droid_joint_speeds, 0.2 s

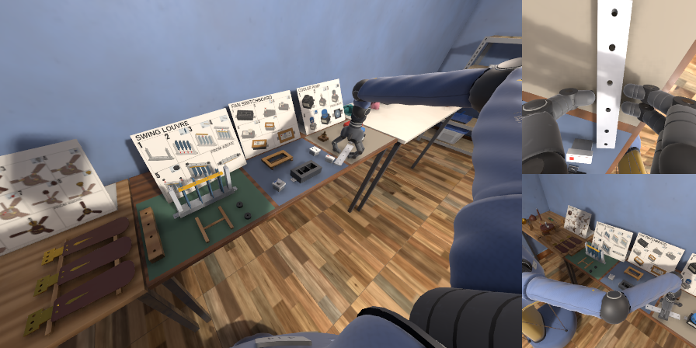R joints 111 53 -132 68 -71 20 -115, 839 -683 3, 0 0 -100, -77 -63 0, 42, tips 0 -33 159, 15 31 160, -15 31 160. Torso joints 565. Base. Camera 138 -27 589, 73 -17 -66, -23 -97 0

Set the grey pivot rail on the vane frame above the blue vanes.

[0.00, 0.00, 0.00, 0.00, 0.00, 0.00, 0.00, 0.78, 0.000, 0.016, 0.000, 0.000, -0.014, 0.000, 0.000, -0.014, 0.000, 0.000, 0.000, 0.000, 0.00]
